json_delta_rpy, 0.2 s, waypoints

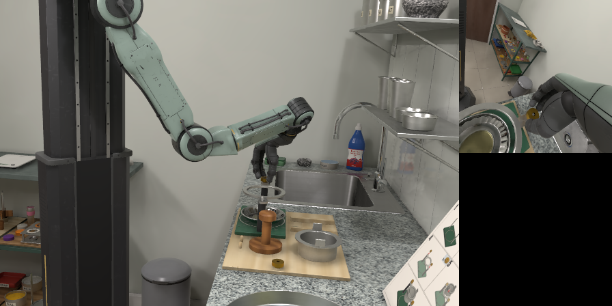R 129 511 1052, -1 0 -100, -99 16 1, 28, tips 20 32 149, 31 78 150, 8 80 149, -13 48 80. Base. Camera 1224 -584 1466, -74 63 -22, 64 77 5

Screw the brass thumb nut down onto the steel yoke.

{"arm": {"position": {"x": -0.3, "y": 0.2, "z": -0.2}, "grip": 0.21, "thumb": {"thumb_x": 0.0, "thumb_y": 4.0, "thumb_z": -1.0}, "index": {"index_x": -1.0, "index_y": -1.0, "index_z": 0.0}, "middle": {"middle_x": -1.0, "middle_y": 0.0, "middle_z": 0.0}, "ring": {"ring_x": 0.0, "ring_y": 0.0, "ring_z": 0.1}}}
